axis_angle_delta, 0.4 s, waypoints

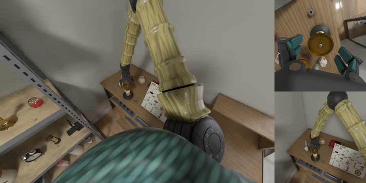R 712 -391 185, 1 0 -100, 49 87 1, 104. Base. Head -39 50. Camera 111 -49 880, 51 -40 -76, -62 -78 0

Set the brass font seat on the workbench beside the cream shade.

position: -0.1 0.1 -2.0
base: 0.0 0.0 0.0
head: 0.1 -0.1
